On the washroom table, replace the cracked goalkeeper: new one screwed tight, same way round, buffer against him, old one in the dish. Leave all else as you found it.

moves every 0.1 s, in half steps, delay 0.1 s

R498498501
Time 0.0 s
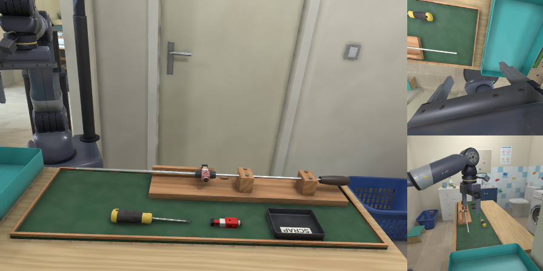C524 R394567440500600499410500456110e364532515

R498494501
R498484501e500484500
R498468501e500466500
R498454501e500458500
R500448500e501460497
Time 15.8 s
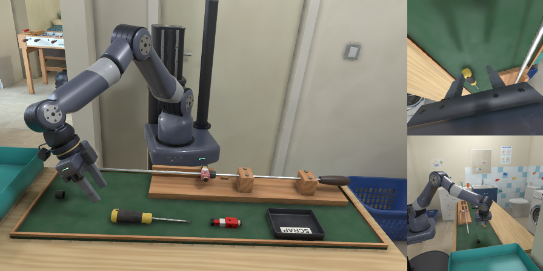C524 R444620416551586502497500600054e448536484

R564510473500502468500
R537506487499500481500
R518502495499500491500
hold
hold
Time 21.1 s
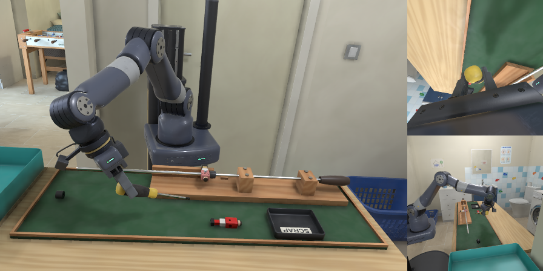C524 R465607405545589502444526579033e459535481

R576446512471426536500
R586456519476424536500
R590466529482426534500
R585478536490434531500
R567488549495450525500
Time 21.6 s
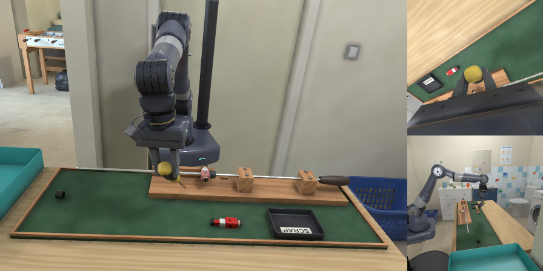C524 R487595409511599501402511517033e478523491

R537492562497470514500
R514486570499486506500
R501476572
R497468570
R496466568503500501500
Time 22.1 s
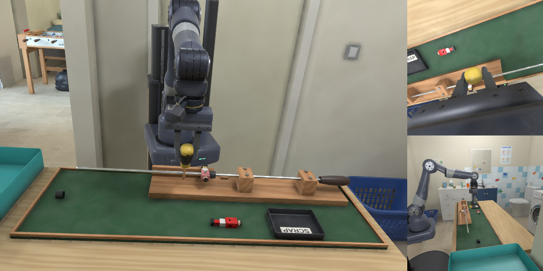C524 R494591426501600499400500497033e484514506

R496470568
R496476565
R497482556502500499506
R496488544
R497492528
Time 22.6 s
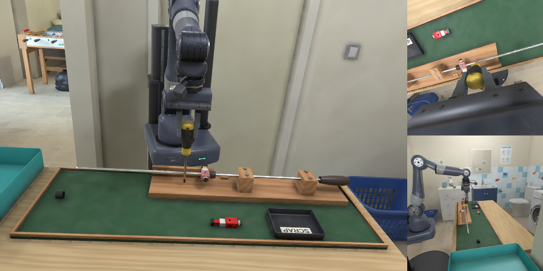C524 R494585443501600499400501496032e482508523

R499496513503500501500
hold
hold
hold
hold
R498488494503504501490
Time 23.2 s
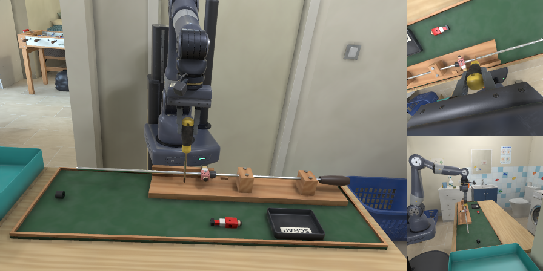C524 R494584445500600500400500496031e482507526

R501474487503514501500
R501460487500540500500
R499452496498568501500
R499450498499588503500
R502452499501598502500
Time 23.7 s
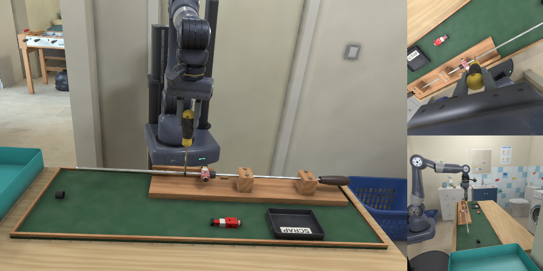C524 R494575443500600501406500534031e482507525

R506468505500602500500
R510484510498606501500
R511496512498606501500
R510498510498606501500
R512498511500606500500
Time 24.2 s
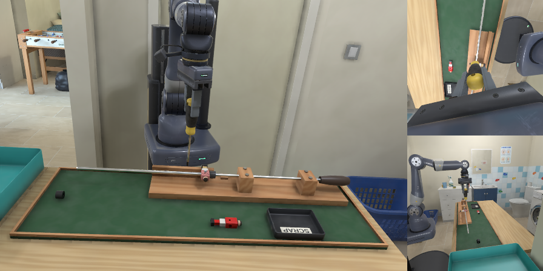C524 R496570444500600500466500594031e482507527

R512496511500604500500
R511496512500604500500
R511498512498602501500
R514502510499596503500
R516504506501582502500
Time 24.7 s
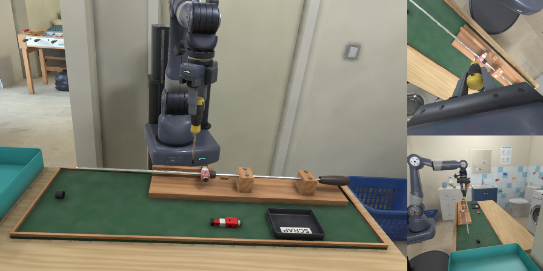C524 R499569447500600500566500575031e483506530

R515506504500562500500
R509504503500538500500
R504502502500518500500
hold
hold
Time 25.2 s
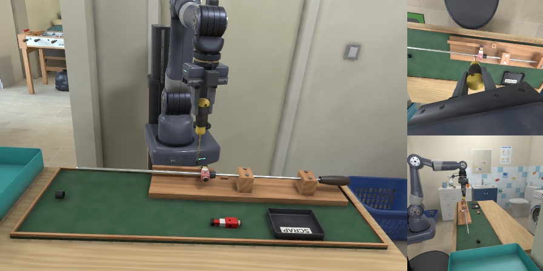C524 R502571448500600500591500542031e483506529

hold
hold
R500498500
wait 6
R496500501
hold
R498498501
hold
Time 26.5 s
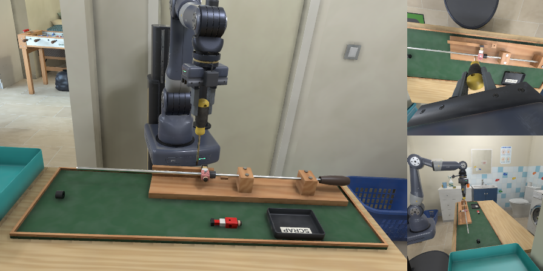C524 R502571448500600500591500543031e483506529

R503500501
R516502499
R530506499
R530510499
R523514499
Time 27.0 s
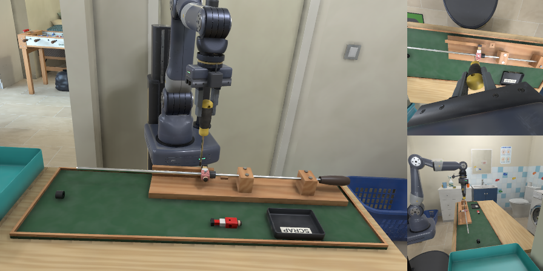C524 R506571448499600500591500543031e484506528

R511516498
R503516501
hold
hold
hold
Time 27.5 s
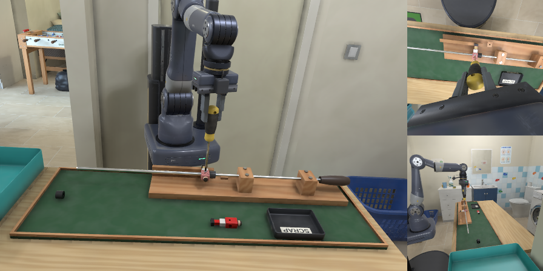C524 R509575447500600500591500543031e485507527

R498508501
R498512501500494500500
R500512500500476500500
R500512500500454500500
R499512498502422499500
R497512499502396499500
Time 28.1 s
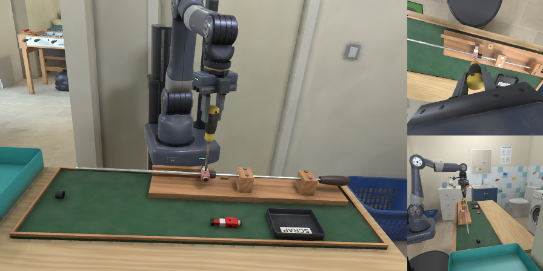C524 R509575447499600499582501558031e485507527

R497512499501386497500
R498512501499384498500
R500512500500382500500
R500512500500380500500
R499510498502380499500
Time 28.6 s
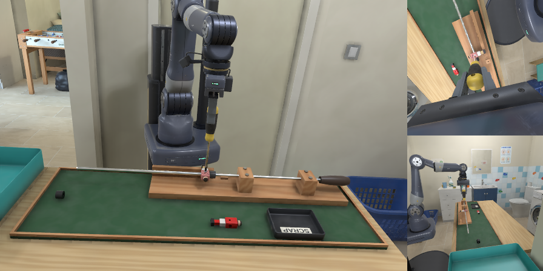C524 R509575447500600500481500598031e485507527

R499510498501382497500
R500510500501382497500
R500510500499380498500
R500510500499380498500
R500510500501382497500
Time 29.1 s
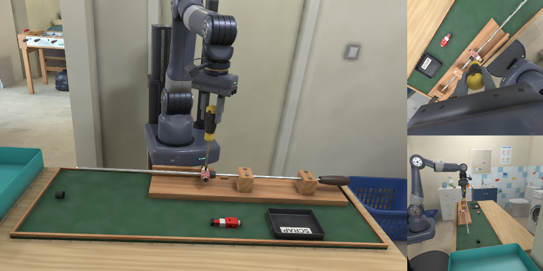C524 R509575447500600500407500538031e485507527

R500510500501382497500
R502510499501382497500
R502510499501382497500
R500510500501380497500
R500510500501380497500
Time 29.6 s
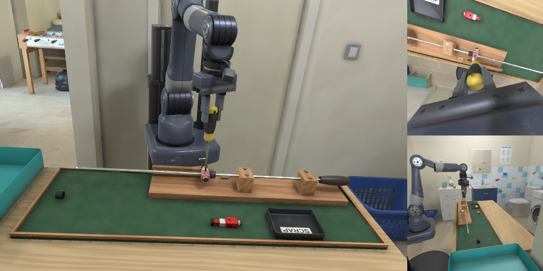C524 R509575447499600500432500427031e485507527

R500510500501382497500
R500510500501382497500
R500510500501382497500
R500510500501382497500
R500508500502384499500
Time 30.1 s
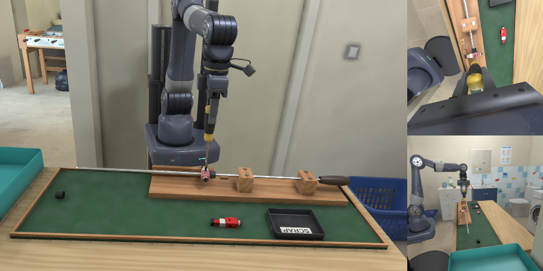C524 R509575447499600500535500406031e485507527

R500508500502382499500
R500508500501380497500
R498508501501380497500
R498508501501390497500
R500508500500430500500
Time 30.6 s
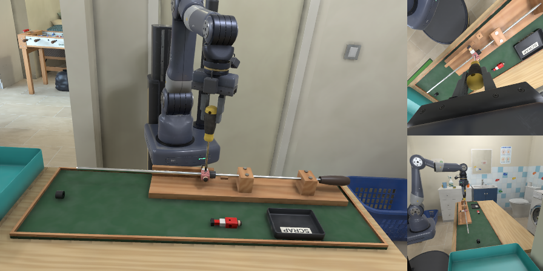C524 R509575447499600500597501477031e485507527

R500508500500472500500
hold
hold
R498500501
R498492501500508500500
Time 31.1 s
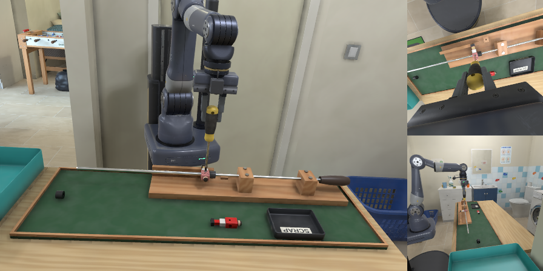C524 R509575447499600500600501508031e485507527

R498490501500548500500
R498494501500590500500
R498498501500608500500
R498498501500612500500
R498498501500614500500
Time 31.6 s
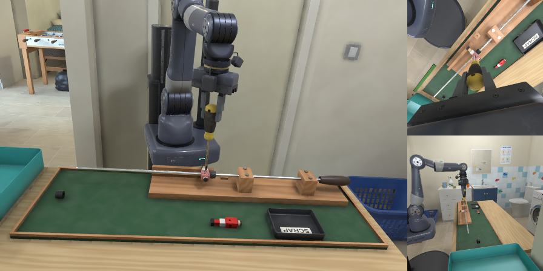C524 R509574447500600500577500436031e485507527

R500498500501612502500
R500500500501614502500
R498500501498614501500
R498498501498614501500
R498498501500614500500
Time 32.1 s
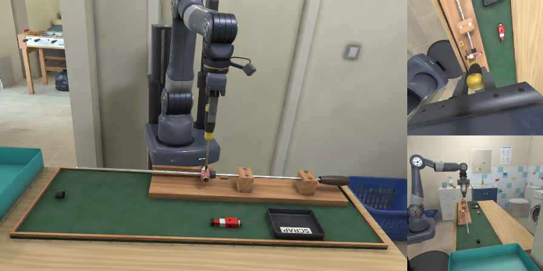C524 R509574447500600500491500400031e485507527

R500500500500612500500
R498500501500614500500
R498498501500616500500
R498498501500616500500
R500500500501614502500
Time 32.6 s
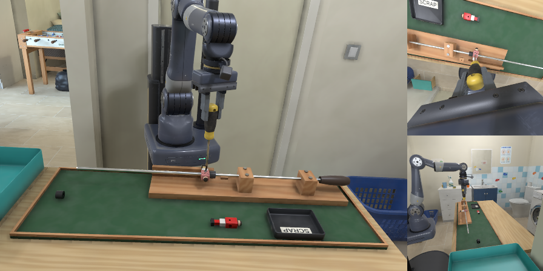C524 R509573447501600500404501470031e485507527

R500500500501612502500
R498498501500614500500
R498498501498616501500
R498498501498614501500
R498500501500614500500
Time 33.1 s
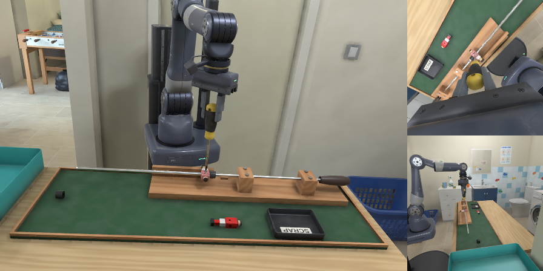C524 R509574447500600500427500568031e485507527

R498500501500616500500
R500500500500606500500
R500506500498568501500
R498512501500516500500
R498508501500456500500
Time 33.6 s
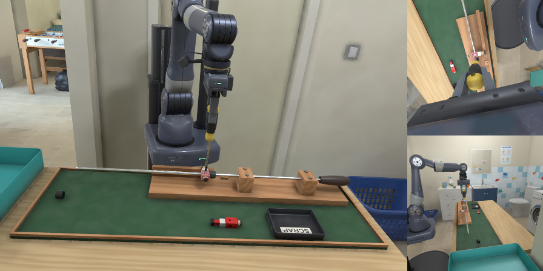C524 R509575447500600500490500599031e485507527

R500504500499410498500
R500504500499388498500
R500504500499384498500
R500504500499384498500
R500504500499384498500
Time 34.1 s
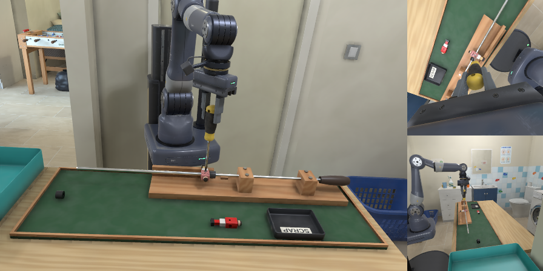C524 R509575448500600500413500549031e485507527

R499504498501382497500
R499504498502384499500
R500504500499384498500
R500504500499384498500
R500504500499382498500
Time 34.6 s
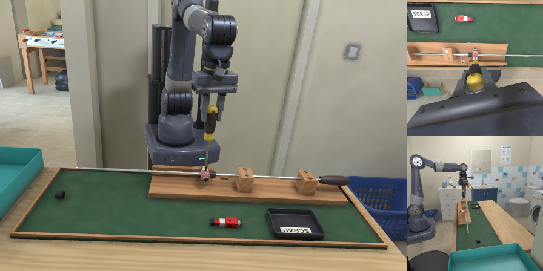C524 R509575447500600500410500456031e485507527

R500504500501384497500
R500504500501384497500
R500504500501384497500
R501504502501384497500
R501504502501382497500
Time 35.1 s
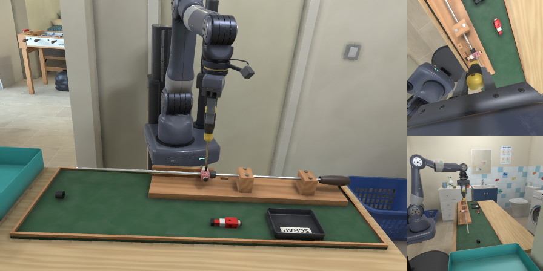C524 R509575447500600500506500400031e485507527

R501504502501382497500
R500504500502384499500
R500504500502384499500
R500504500501384497500
R498504501501384497500
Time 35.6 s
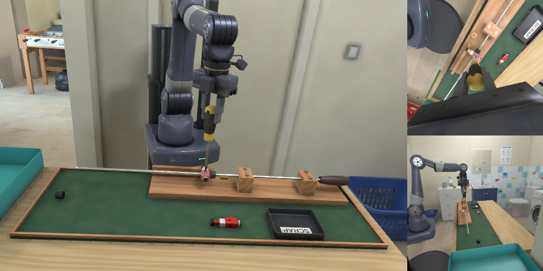C524 R509575447499600500590501457031e485507527

R498504501501390497500
R501504502500430500500
R501504502500474500500
hold
hold
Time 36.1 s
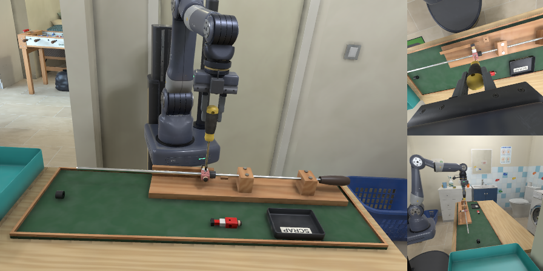C524 R509575447499600500600501508031e485507527

R498496501
R497490499502506499500
R497488499500546500500
R498494501500590500500
R499498503500610500500
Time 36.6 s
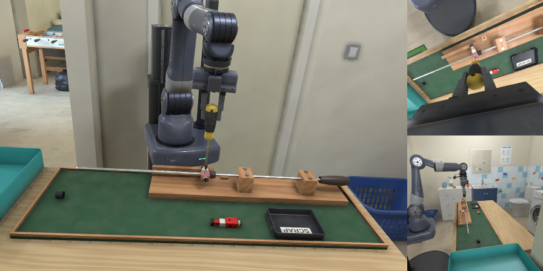C524 R509573447500600500597500475031e485507527

R498500501500614500500
R500498500499614503500
R500498500501616502500
R498500501500616500500
R498500501498614501500
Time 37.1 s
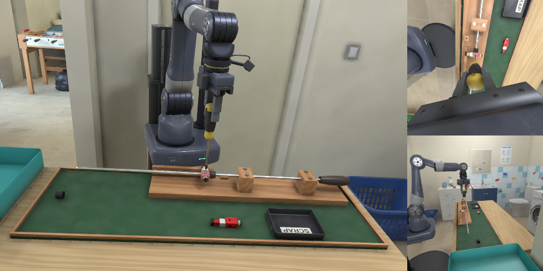C524 R509573447500600501534501406031e485507527

R498498501498614501500
R500498500500612500500
R498498501500614500500
R498500501500616500500
R498500501500616500500
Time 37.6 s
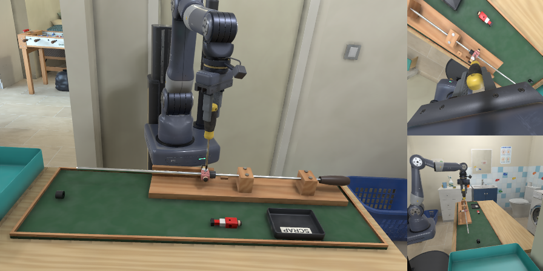C524 R509573447500600500426500433031e485507527

R500498500500612500500
R500498500500614500500
R498498501500612500500
R498500501501614502500
R498500501501614502500
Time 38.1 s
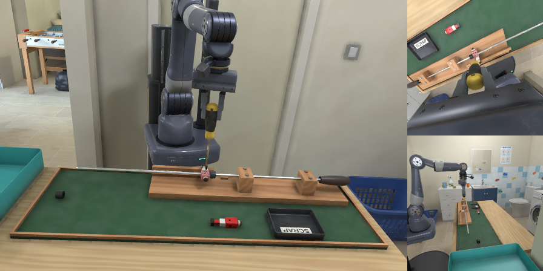C524 R509573447500600500406500533031e485507527

R498498501498612501500
R498498501498612501500
R498498501500614500500
R500500500500606500500
R498506501500568500500
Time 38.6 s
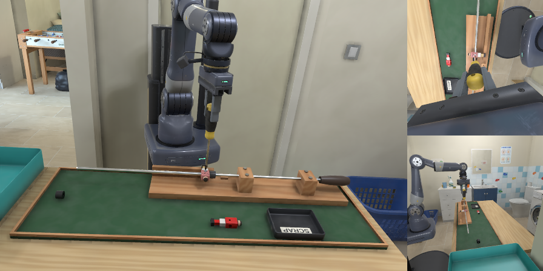C524 R509573447500600500481500598031e485507527

R498512501500516500500
R498510501500456500500
R500504500500410500500
R500504500500390500500
R499504498499386498500
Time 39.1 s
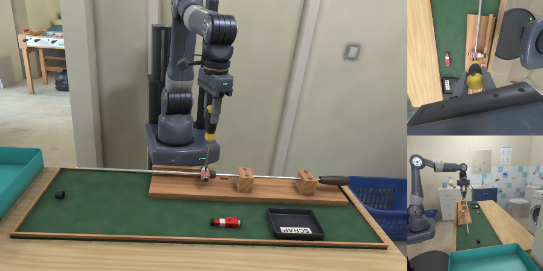C524 R509575447500600500450500587031e485507527

R497504499499382498500
R500502500499382498500
R500502500500382500500
R500502500500384500500
R499502498501384497500
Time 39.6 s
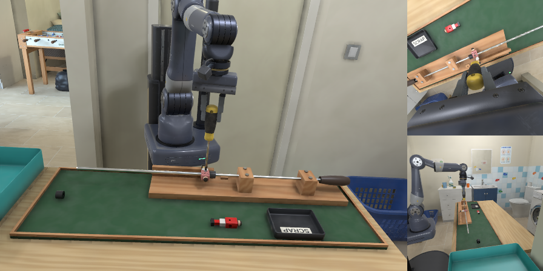C524 R509575447500600500400500498031e485507527

R500502500501382497500
R500502500499384498500
R500502500499384498500
R500502500501382497500
R500502500501384497500
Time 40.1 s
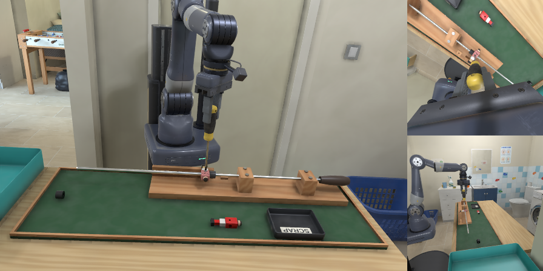C524 R509575447500600501464501407031e485507527

R498502501499384498500
R498502501499384498500
R500502500501384497500
R500502500502382499500
R500502500500384500500
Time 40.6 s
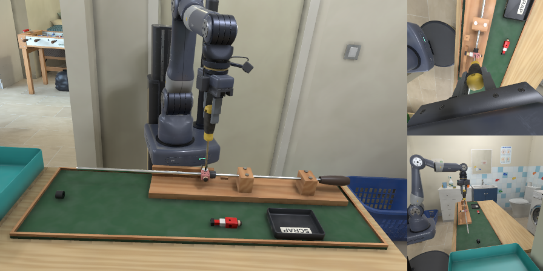C524 R509575447500600500556501417031e485507527

R498502501499382498500
R498502501501384497500
R500502500500392500500
R500502500500432500500
hold
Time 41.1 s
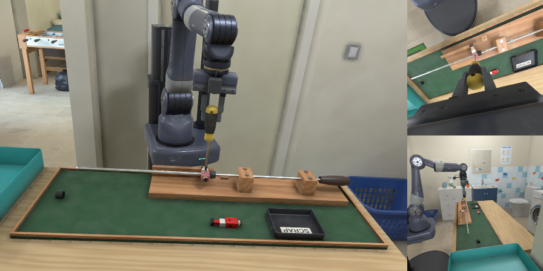C524 R509574447499600500600501506031e485507527

hold
hold
R498496501
R498490501500506500500
R498488501500546500500
R498494501500590500500
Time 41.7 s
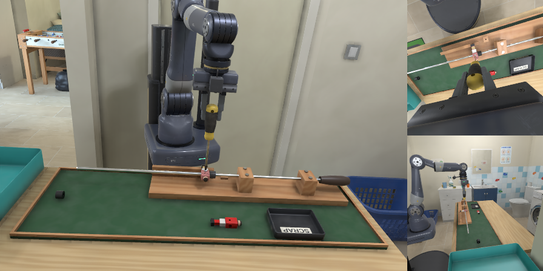C524 R509573447500600500600500493031e485507527

R500498500500610500500
R500498500500612500500
R498498501501612502500
R498500501499612503500
R498500501498612501500
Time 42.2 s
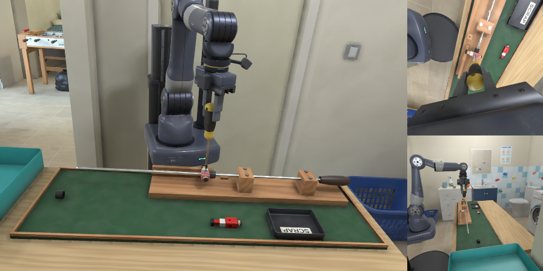C524 R509573447500600501553501415031e485507527

R498498501500614500500
R498498501500616500500
R500500500500616500500
R501498502500614500500
R498498501500616500500
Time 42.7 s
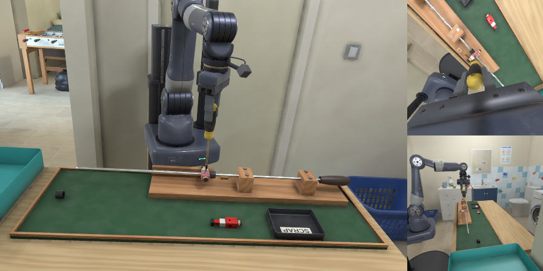C524 R509573447500600500451500413031e485507527

R498498501501614502500
R498500501501612502500
R500500500498614501500
R500498500498614501500
R498498501500616500500
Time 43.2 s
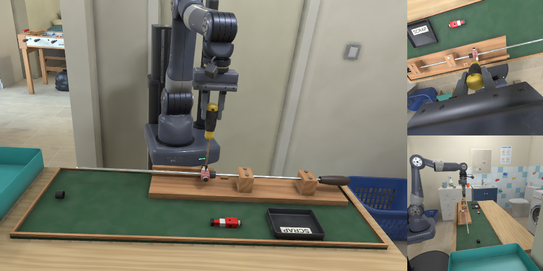C524 R509573447500600500401500511031e485507527

R498500501500616500500
R498500501500614500500
R498498501500616500500
R498498501500614500500
R498500501498608501500
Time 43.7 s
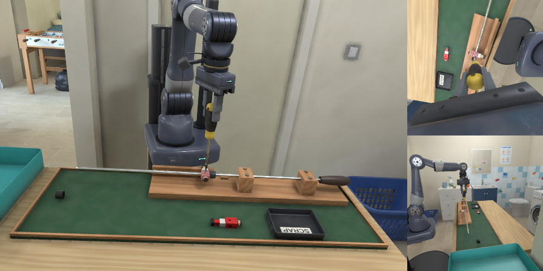C524 R509573447501600500453500588031e485507527

R498506501498568501500
R500512500500514500500
R500508500500456500500
R500502500500410500500
R498502501499388498500
